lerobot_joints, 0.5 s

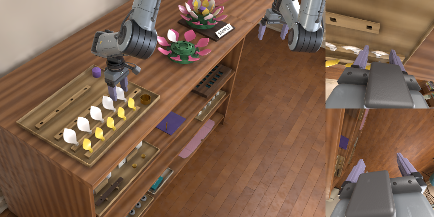R joints -26 -5 10 119 4 -92 -14, 273 -296 176, 0 0 -100, 0 -100 0, 94. L joints -44 15 21 98 -49 -52 85, 86 387 47, -6 -7 -100, 77 -64 0, 61. Torso joints 675. Base. Camera -1085 437 1071, 71 -14 -69, -14 -99 6
{"right_j1.pos": -26.2, "right_j2.pos": -4.6, "right_j3.pos": 9.6, "right_j4.pos": 119.0, "right_j5.pos": 3.9, "right_j6.pos": -92.4, "right_j7.pos": -14.5, "right_grip.pos": 100, "left_j1.pos": -43.9, "left_j2.pos": 14.7, "left_j3.pos": 21.0, "left_j4.pos": 98.2, "left_j5.pos": -49.5, "left_j6.pos": -51.6, "left_j7.pos": 84.7, "left_grip.pos": 65, "t1.pos": 674.5, "forward.pos": 0.0, "left.pos": 0.0, "turn_left.pos": 0.0}

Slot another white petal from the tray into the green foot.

{"right_j1.pos": -26.2, "right_j2.pos": -4.6, "right_j3.pos": 9.6, "right_j4.pos": 119.0, "right_j5.pos": 3.9, "right_j6.pos": -92.4, "right_j7.pos": -14.5, "right_grip.pos": 100, "left_j1.pos": -43.8, "left_j2.pos": 14.8, "left_j3.pos": 20.6, "left_j4.pos": 97.7, "left_j5.pos": -48.6, "left_j6.pos": -51.4, "left_j7.pos": 84.0, "left_grip.pos": 44, "t1.pos": 674.6, "forward.pos": -0.1, "left.pos": 0.0, "turn_left.pos": 0.0}
